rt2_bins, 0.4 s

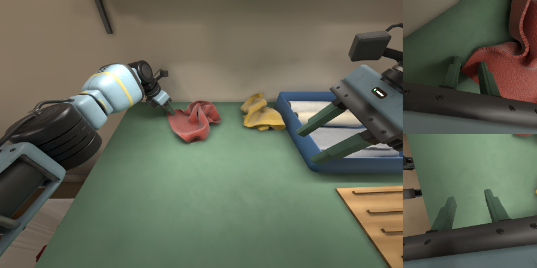R 404 -199 213, 8 42 -90, 100 -1 9, 51. L 770 140 17, 25 -33 -91, -73 -69 5, 30. Base. Head 0 45. Camera 224 0 415, 71 0 -71, 0 -100 0

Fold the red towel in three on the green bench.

0 128 128 128 128 128 128 138 126 126 128 128 128 128 200 128 128 128 128 128
